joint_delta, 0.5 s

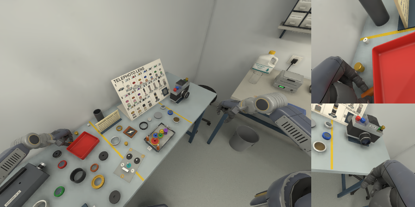R joints 86 74 -88 96 74 -57 -1, 484 -399 191, 0 0 -100, 99 17 0, 25, tips 15 19 124, 15 74 126, 6 44 74, -10 41 66, -22 39 59. L joints 75 63 -100 62 86 -35 -27, 526 453 18, 0 0 -100, -99 17 0, 0, tips 15 -35 124, 16 -58 125, 7 -44 66, -9 -41 58, -21 -40 52. Torso joints 687. Base. Camera 114 -9 701, 70 -8 -71, -11 -99 0

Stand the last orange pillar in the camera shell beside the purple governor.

R500500500500500500500501t500500500i500500500m500500500r500500500l500500500 L504511507510500488507499t501492498i501508498m500499497r499497498l500498498 B500500500
